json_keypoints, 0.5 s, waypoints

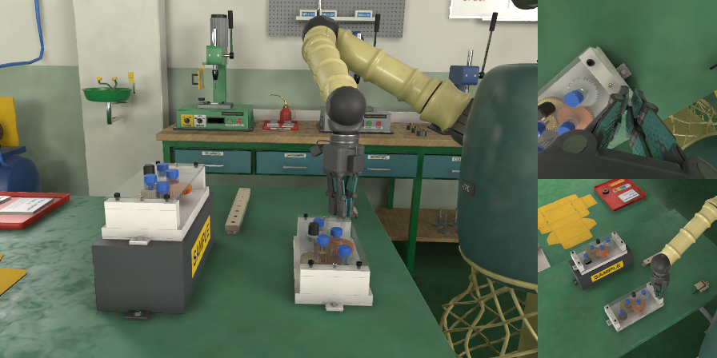R 506 19 943, 0 0 -100, -86 -50 0, 8. Base. Camera 762 1029 1271, -9 -97 -25, -100 9 2
{"arm": {"points": [506.2, 18.1, 1063.1, 518.0, 25.7, 943.1, 493.8, 11.6, 943.1]}, "base": [0.0, 0.0, 0.000]}

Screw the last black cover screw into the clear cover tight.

{"arm": {"points": [498.3, 17.1, 1063.8, 506.2, 12.8, 943.7, 488.5, 22.4, 943.9]}}
